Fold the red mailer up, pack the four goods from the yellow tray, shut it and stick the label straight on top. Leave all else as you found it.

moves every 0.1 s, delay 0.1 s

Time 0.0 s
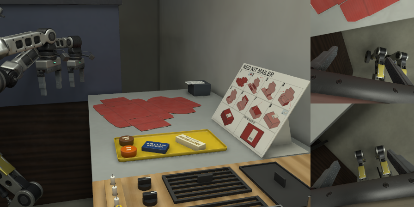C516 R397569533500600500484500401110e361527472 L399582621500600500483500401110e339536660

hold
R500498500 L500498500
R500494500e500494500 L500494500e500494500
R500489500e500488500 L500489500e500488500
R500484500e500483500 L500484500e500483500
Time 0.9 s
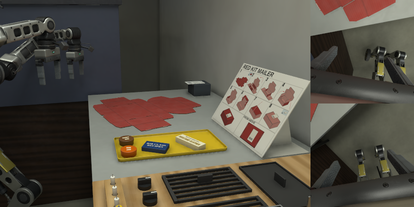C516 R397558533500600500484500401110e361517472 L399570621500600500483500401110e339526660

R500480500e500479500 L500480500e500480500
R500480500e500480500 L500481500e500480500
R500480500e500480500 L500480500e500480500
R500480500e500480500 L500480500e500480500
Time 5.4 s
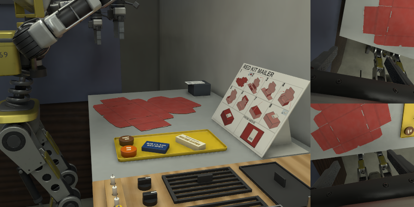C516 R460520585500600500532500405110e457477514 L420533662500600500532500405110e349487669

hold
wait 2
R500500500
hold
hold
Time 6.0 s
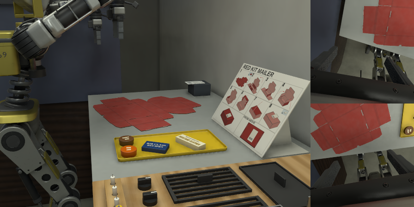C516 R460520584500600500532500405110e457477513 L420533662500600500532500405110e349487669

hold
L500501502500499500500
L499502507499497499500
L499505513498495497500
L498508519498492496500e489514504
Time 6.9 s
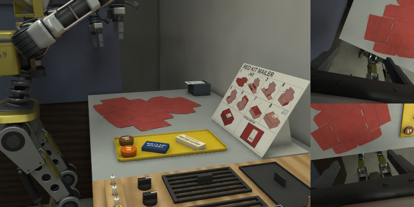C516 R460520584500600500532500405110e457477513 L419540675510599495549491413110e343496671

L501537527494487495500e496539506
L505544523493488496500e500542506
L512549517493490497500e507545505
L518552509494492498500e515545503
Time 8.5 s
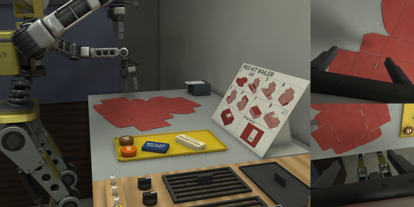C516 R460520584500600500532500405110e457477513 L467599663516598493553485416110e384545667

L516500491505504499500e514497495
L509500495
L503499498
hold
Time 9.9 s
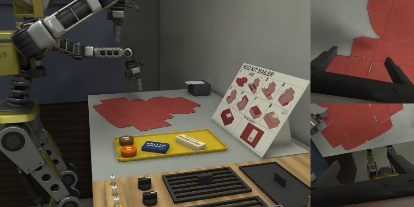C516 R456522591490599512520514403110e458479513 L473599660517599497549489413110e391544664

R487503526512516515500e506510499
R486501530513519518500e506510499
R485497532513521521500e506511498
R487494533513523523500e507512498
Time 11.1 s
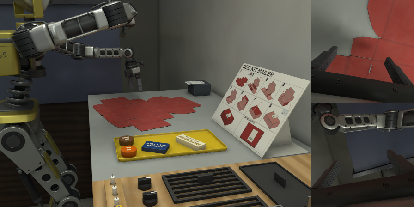C516 R453509631463531588407490464110e466496511 L473599660517599497548489413110e391544664

R550491514508532550500
R559499508509532552500
R564509500509533552500
R568520492509533551500
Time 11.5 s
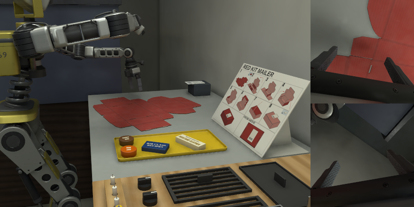C516 R476506637497503600433426500110e468504510 L473599660517599497548489413110e391544664

R567530484510533551500e503522495
R562538479512533554500e502522498
R550540481517532561500e501525504
R532538488521529567500e498529509
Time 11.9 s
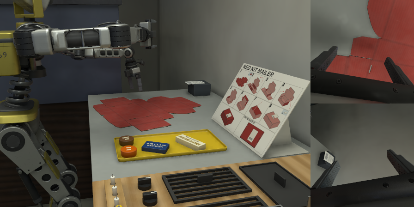C516 R504520630543505590510401501110e470514509 L473599660517599497548489413110e391544664

R514538494523525569500e497526514
R501541497522523567500e495526514
R492544498519523565500e494524515
R483545499516522562500e493522513
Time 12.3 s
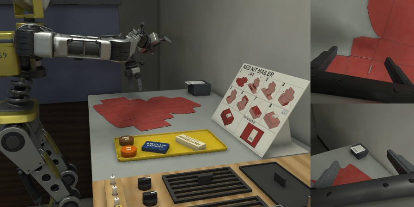C516 R509538627556534576581461457110e469525514 L473599660517599498549489413110e391544665

R475545498512520559500e493522511
R477547492506520554500e492523508
R496557475495519543500e493522503
R519564456484514525500e496517497
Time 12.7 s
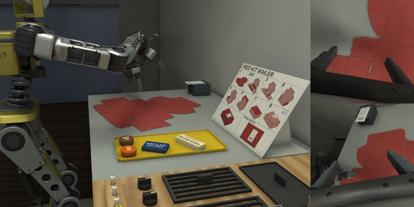C516 R500558624536566566564534431110e465535518 L473599660517599497548489413110e391544664

R532563445479507511500e498513491
R529555444480503506500e498513490
R521547449482501506500e498511492
R515539455485501505500e499508494
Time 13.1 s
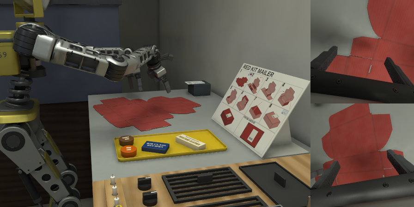C516 R512584602528587541550523416110e464542516 L473599660517599497548489413110e391544664

R510532461487500505500e499506495
R506525469490500505500
R503518477493500504500
R502511486496500502500
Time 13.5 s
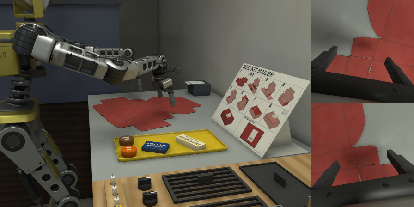C516 R516597586520595525548512413110e463545513 L473599660517599497549489413110e391544664

R501505494498500501500
hold
hold
R500499500
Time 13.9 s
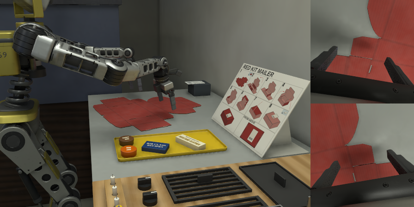C516 R516599584519596522548511413110e463546513 L473599660517599497548489413110e391544664

R500499500500500500476 L500500500500501500476
R501505500 L501506500
R501514501500500500471 L502515501500500500461
R501522501 L501522501
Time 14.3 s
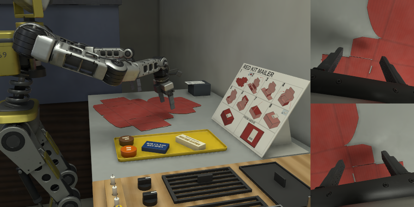C516 R516600584519596522548511413071e463546513 L473601660517599497548489413071e392544664

R502526501 L501526501
R501524501 L501525500
R501519500500500499500 L501520500
R500514500 L500514500
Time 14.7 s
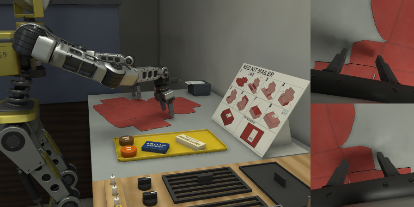C516 R517611584519596522548511413066e461549516 L474611660517599497548489413066e393548662

R500511499 L500510500
R500506500 L500506500
hold
R500505500 L500505500500500500500
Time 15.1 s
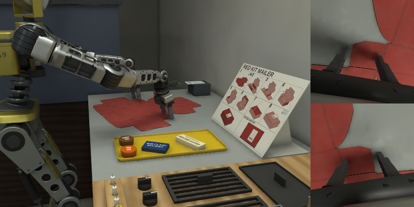C516 R517613584520595522548510413066e460550517 L474614660517598498548490413066e393549661

hold
hold
R499503502 L501504498
R498502505 L503503495
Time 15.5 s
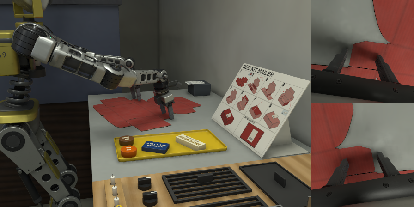C516 R517614584520595522548509413066e460550517 L474614660517599499548490413066e393549661

R496501507 L504502493
R495499509 L505500491
R497495506 L504496492
R499490503 L502490496
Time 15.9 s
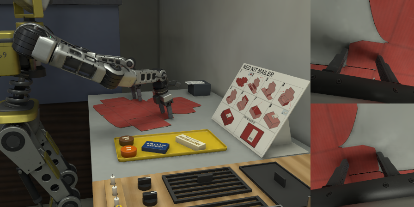C516 R515613586520596521548509413067e460550519 L475614658516599499548491413066e394550660

R498484504 L503484496
R497482505 L503482495
R496482507 L504482493
R497484507 L503484493
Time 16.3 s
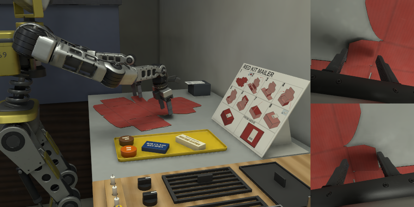C516 R515607587520596521548509413067e461549517 L475608657517599499548491413066e394548661

R500494500 L500494500
R504506492 L496506508
R506518490 L495517510
R504522494 L497522505
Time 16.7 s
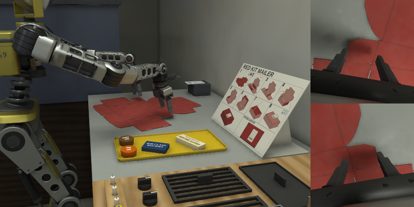C516 R516607586520596522548510413066e461548516 L475607658517599498548490413066e394547662

R499517502 L501517498
R496506507 L504507493
R495492509 L504493492e504495500
R495482509 L504482491
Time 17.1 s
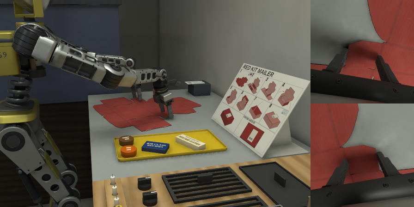C516 R515612586520596522548510413067e460550518 L475613658517599498548490413067e394550660

R493477513 L507476487
R491478517 L509478483
R489481521 L511481479
R487484524 L513485476497501499500
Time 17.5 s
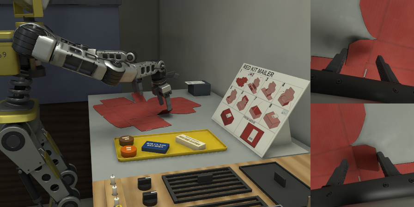C516 R513602590521596521548509413067e461547519 L477603654517599499549491413067e396546661

R487489524503500502500 L514489475496501498500
R487491525505500503500 L514491474495500497500
R486497526507500504500e496498511 L514497473493500496500
R486504526509500505500e495502509 L514505474491500495500
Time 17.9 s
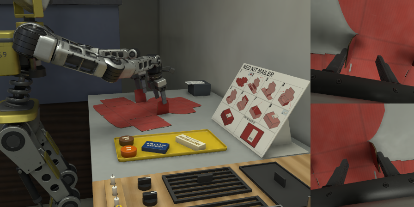C516 R507598601517595526548515413066e459545525 L483599643520598494548485413066e400546658

R488513523512500506500e494508506 L512514478489500494500
R489519519513500507500 L510519481487500493500
R491523511513501506500 L504523485487501493500
R491523502511501506500 L498523488489502494500
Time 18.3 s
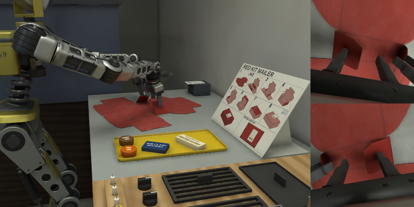C516 R502604610509591542545533417066e457548528 L488605634528593477545466417066e401551655

R489515493507502504500 L491515488494503497500
R484506487503504501500 L485505484498504499500
R481503484500505500500 L481504480499506500500
R481504484500505501500 L481504480499506500500
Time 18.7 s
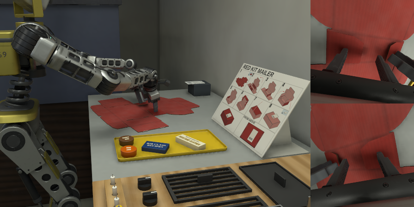C516 R497608606508587549540542419066e456556519 L484609628531590469539458418066e396555655

R480504484500504501500 L481504480499506501500e490502505
R480504484500504501500 L481505479499506501500e491501505
R480503485500504501500 L482504480499506501500
R480504485500504502500 L483503482499505501500
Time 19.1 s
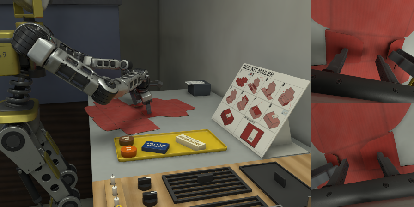C516 R489608599512587548535542416066e455562508 L476609621529590467532459415066e391556658

R481504486500504502500 L488493492501503502500
R483502487500504502500 L493481503503501502500
R491492487497503500500e503497488 L495469516507500503500
R499480486494501499500 L493466522510501504500
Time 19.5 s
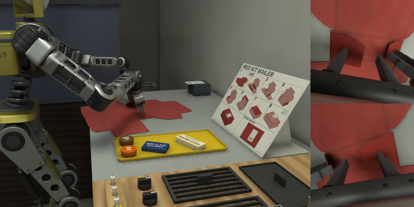C516 R482608593513587547530542414066e453566499 L472604619525592470530463412066e390555660

R506469482492500498500 L493472520512503503500
R507466477489499497496 L494481515511507502507
R502472476487495495500 L497489507508517500500
R494482479487490495489 L499495500505527498512
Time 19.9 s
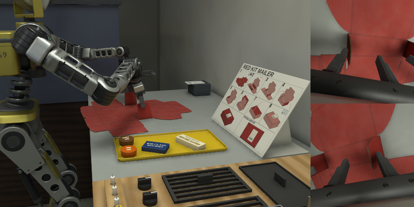C516 R484595585517592535532528410062e458560497 L469593627520597483523479405066e391547663

R480493488488480495500 L500498495504533497500
R467501497489471495489 L501498494504534496518
R461504501490467496500 L501499493504534496500
R460505501490467496490 L500500492504534496505
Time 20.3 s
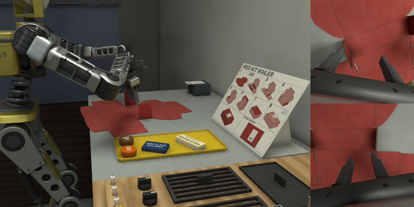C516 R474593580516596524563510423040e460556496 L469592625516597481475485404084e393546663

R460505501490467496500 L501499491504534496500
R460505501490467496489 L501499492504534496506
R460505501490466496500 L501501493504534496500
R461505500490467496490e503493517 L500502494504534497505e508495497
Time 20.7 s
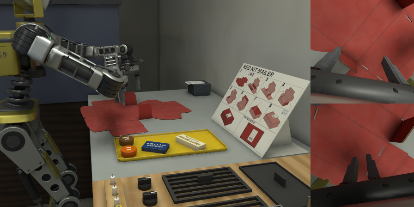C516 R457595580512598516592495462019e461554500 L469592622512597480431493428095e396545661

R461505500490467496500 L501503494504533497500e508495497
R462507500490467496491 L501508494503529497500e507498496
R463510499491469496500 L501525494502518498500
R463513497493474495500 L501542496
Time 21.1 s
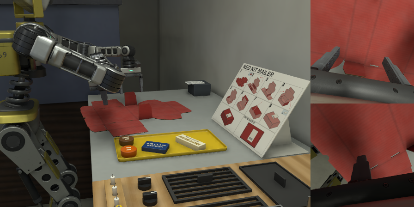C516 R440598580512599508598487512000e461552509 L470595619507598480406500466100e400543660

R462521494496485494500 L500542497
R461527492500495493500 L500530499
R468526491502499494500 L500515500
R478519493502500496500 L500505501
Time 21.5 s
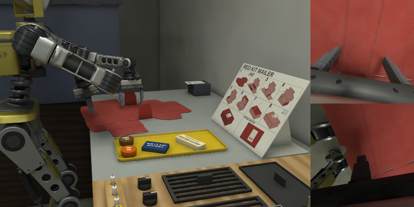C516 R424607577521598507592478532000e457556516 L470610618506598480405500468100e400549657

R488510497
hold
R500501500
hold
